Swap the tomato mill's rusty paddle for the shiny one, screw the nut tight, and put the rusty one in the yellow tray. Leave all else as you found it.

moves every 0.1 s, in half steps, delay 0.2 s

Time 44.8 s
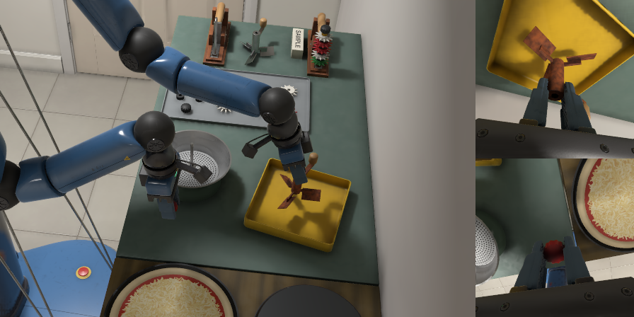C547 R481771465512599501484503401027e400742454 L553779499534594502494500600022e461718533

L500536500
L500528500
L500516500
L497506500
L497502500
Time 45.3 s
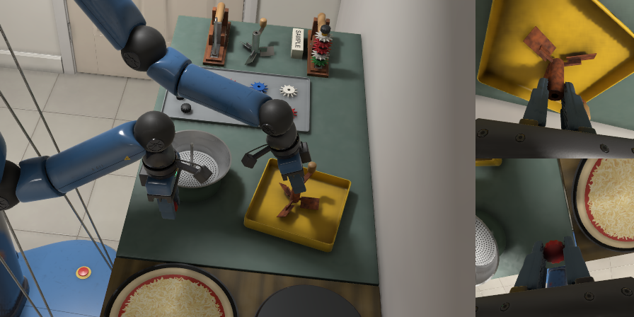C547 R481771465512599501484503401027e400742454 L553788500534594502494500600022e462717532

hold
hold
L499502502499500502524
hold
hold
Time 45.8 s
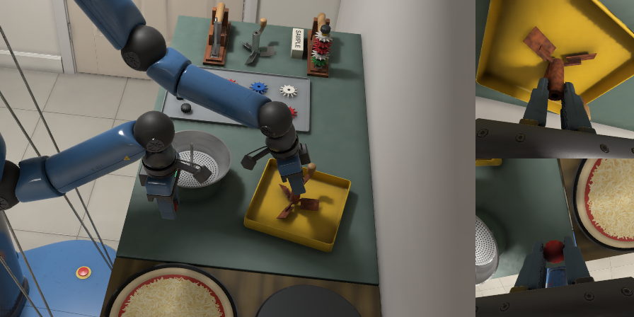C547 R481771465512599501484503401027e400742454 L553788500535594502494500600022e462717532

hold
L500500500
hold
L500496500
L500484500
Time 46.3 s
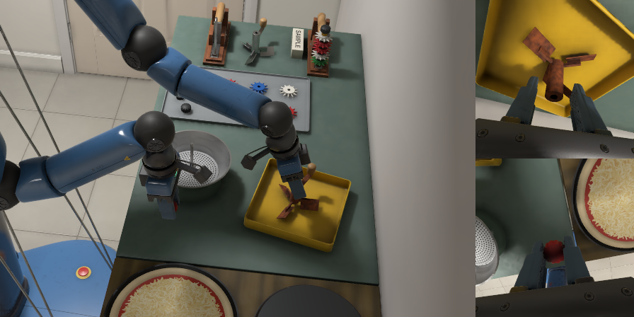C547 R481771465512599501484503401027e400742454 L553789500534594502494500600046e462717532

L500466500
L499442504
L498428513
L494442538500504500500
L490466564500506500500
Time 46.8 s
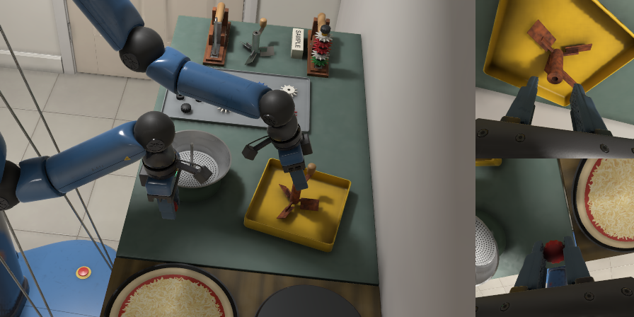C547 R481771465512599501484503401027e400742454 L553777501534594502494500600046e460719534

L489486586500506500500
L487498598500508500500
L487502602500508500500
L487502602502508501500
L486502599502508501500
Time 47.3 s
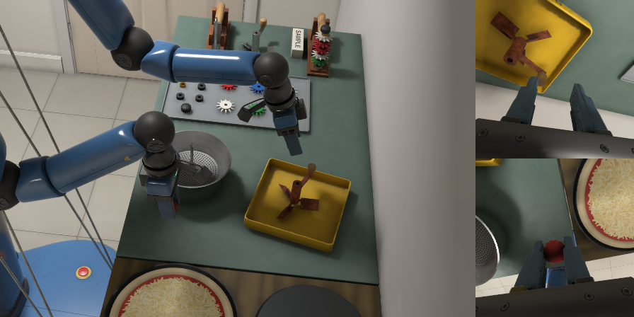C547 R481771465512599501484503401027e400742454 L550772522534594499500501600046e455726543

L486502599500508500500
L485502601500508500500
L485500601500506500503
L485500601501506498500
L485502601503508500500
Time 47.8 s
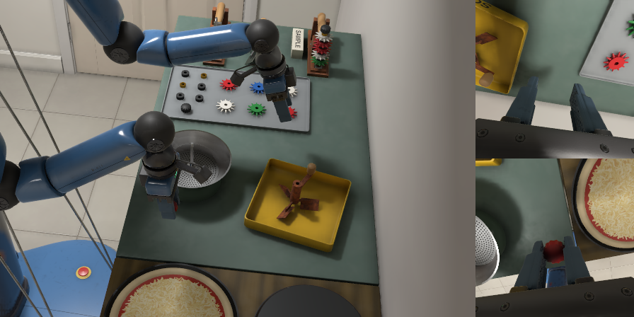C547 R481771465512599501484503401027e400742454 L546773550534594497508501600046e448732555

L486502599502508501500
L486500599500508500500
L486502599500508500500
L486502599500508500500
L487500602500506500500
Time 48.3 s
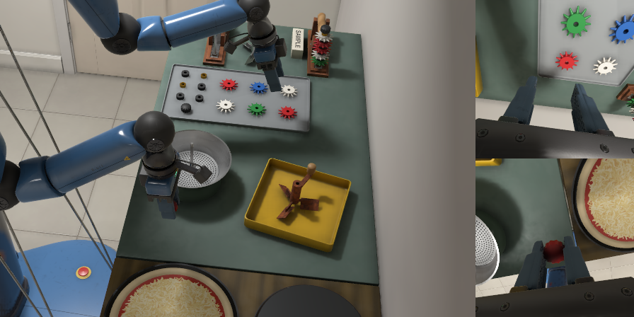C547 R481771465512599501484503401027e400742454 L541774581534594494517500599049e445733568

L485500601500506500500
L485500601502508501500
L486500599502508501500
L486500599500508500500
L485500601500508500500
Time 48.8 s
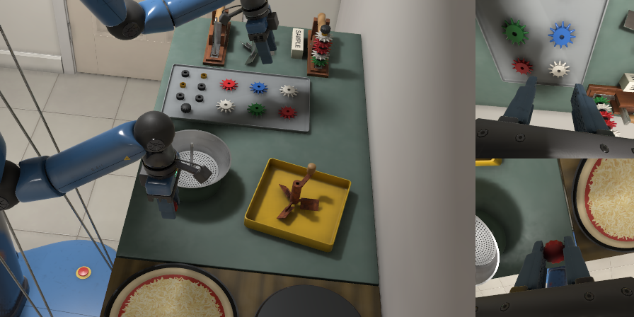C547 R481770465512599501484503401027e400742454 L538774609533594491524500597049e447730580

L485500601501506498500
L486502599501506498500
L486502596502508501500
L487502588502508501500
L491510556
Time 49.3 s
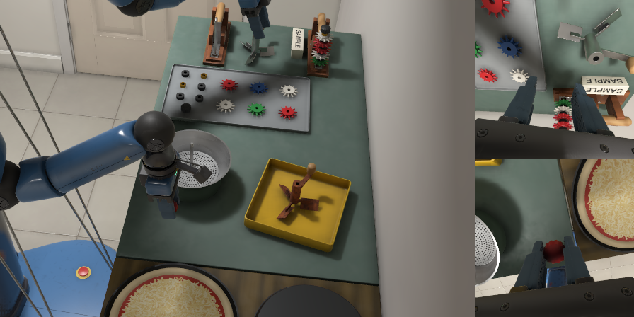C547 R481770465512599501484503401027e400742454 L534774637532594489532500595049e451721595

L496518522
L499514504
hold
hold
hold
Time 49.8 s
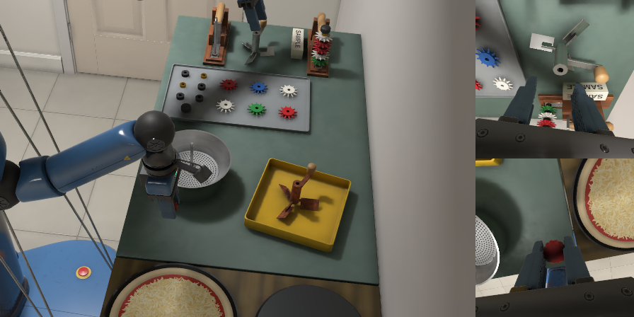C547 R481771465512599501484503401027e400742454 L533777645532594489533500594049e453718600

L499512504
L500526510
L500540507
L499548502
L500540500
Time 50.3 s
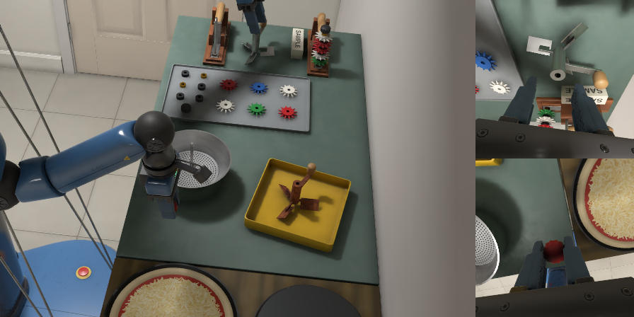C547 R481770465512599501484503401027e400742454 L533783646532594489533500594049e454716601

L500524500
L498512499
hold
hold
L500498500500500500460
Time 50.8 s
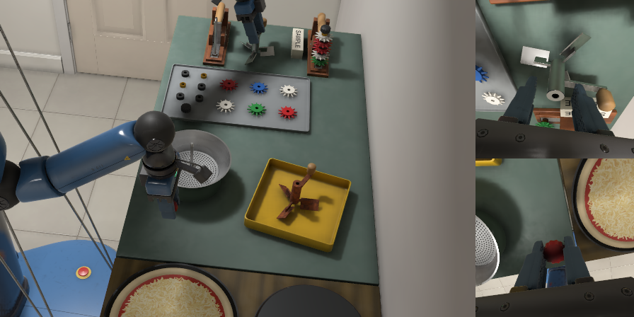C547 R481771465512599501484503401027e400742454 L532789646532594489533500594049e455715602

L500500500500500500460
L500500500500500500460
hold
L500498500500500500460
L500498500500500500467
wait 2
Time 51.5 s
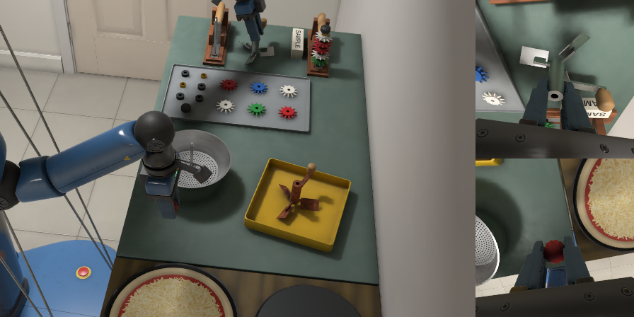C547 R481771465512599501484503401027e400742454 L533790646532594489533500594022e455715602

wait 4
L500482500
L500462500
L500438500
L498416499
L498406493
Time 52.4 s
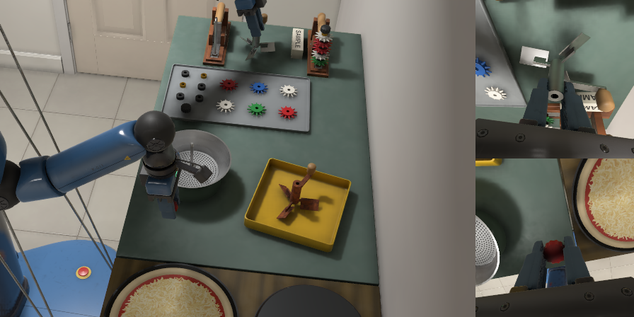C547 R481771465512599501484503401027e400742454 L533782646532594489533500594022e454716601

L494414481
L484442454498496499500
L476468428498492499500
L471484411500490500500
L469488405500490500500
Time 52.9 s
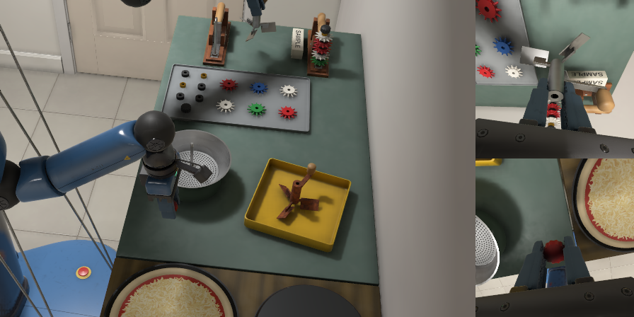C547 R481771465512599501484503401027e400742454 L529763637533594490530500595022e449724594

L468490402499490502500
L468492402499490502500
L470494403498490499500
L470494403498490499500
L468492402500490500500
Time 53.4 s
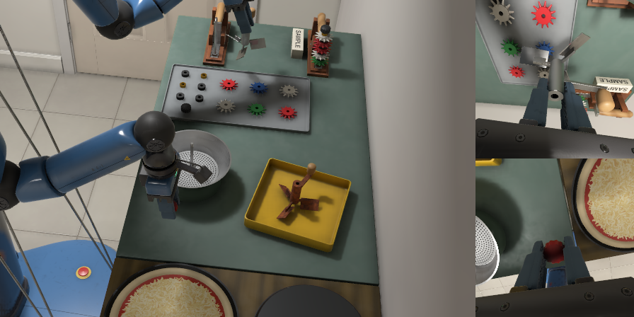C547 R481771465512599501484503401027e400742454 L522760613533594493521500598022e439733580

L468492402499490502500
L468492402499490502500
L470492403500490500500
L469490405500490500500
L469490405498490499500
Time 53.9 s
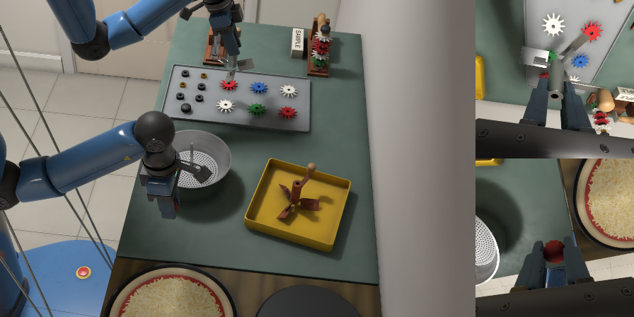C547 R481771465512599501484503401027e400742454 L512758583534594497510499600022e425740565

L469492405498490499500
L469492405499490502500
L470490403499490502500
L470492403500490500500
L469492405500492500500
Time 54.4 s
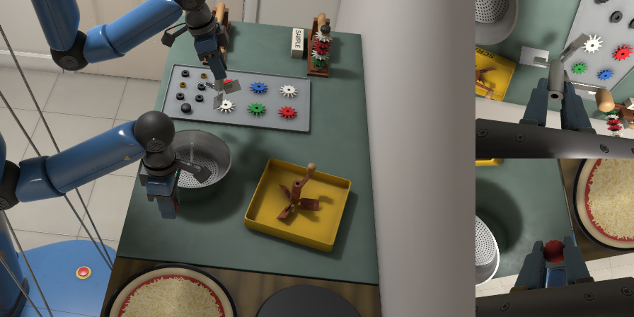C547 R481770465512599501484503401027e400742454 L504756556534594500500500600022e415742559

L467492403499494502500
L467494403499496504500
L469496405498498506500
L472498410496500505500
L475500422496502502500
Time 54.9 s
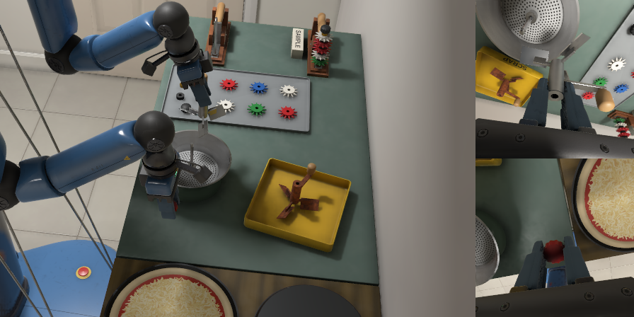C547 R481770465512599501484503401027e400742454 L495754532533595503494499600022e414742556

L484508454498502503500
L495518484501500506500
L500514497
hold
hold
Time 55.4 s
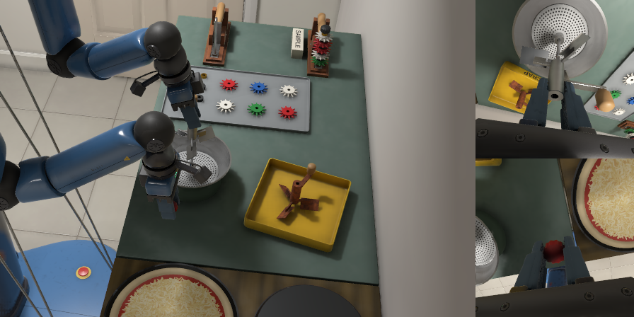C547 R481771465512599501484503401027e400742454 L491757518529596502494500600022e416742553

hold
hold
L500502500
L500508500
L499510502
L500510503
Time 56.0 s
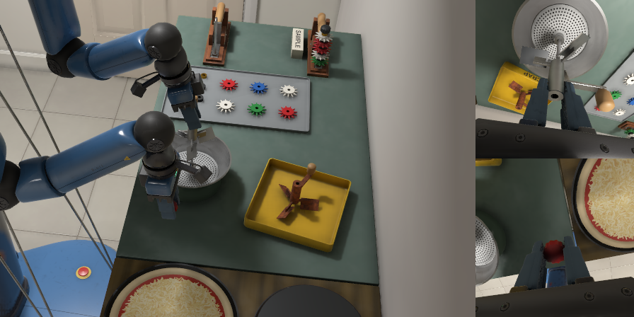C547 R481771465512599501484503401027e400742454 L491757518529596501494500600022e415742553

L502508501
L500508500
L498508499
L498508499
L500510500
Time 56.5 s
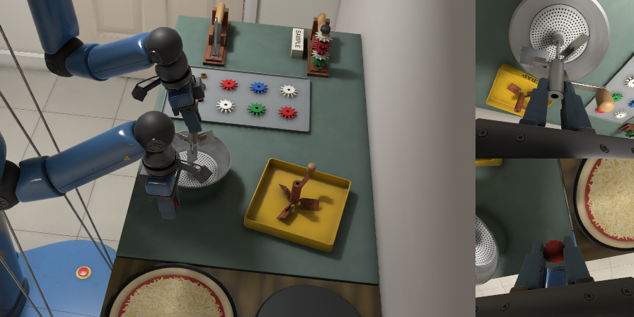C547 R481771465512599501484503401027e400742454 L491761518529596501494500600022e414742554

L500510500
L502508501
L504506501
L503506500
L500504500
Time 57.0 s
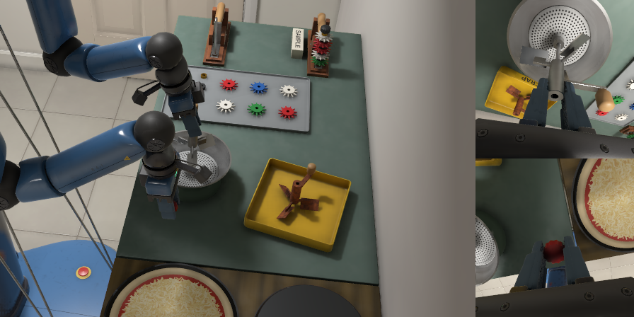C547 R481771465512599501484503401027e400742454 L491763518529596501494500600022e413742554

L500504500
L500506500
L497506500501500498500
L494504501501500496500
L496502499
